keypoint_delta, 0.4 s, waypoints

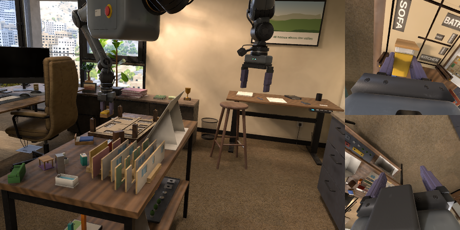R 331 142 1051, 0 100 0, 63 0 -78, 94. L -370 406 1555, 0 100 0, 98 0 -18, 43. Base. Camera 544, 1 25 97, 100 -5 0

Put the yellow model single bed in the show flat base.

L522491582488501528510500475
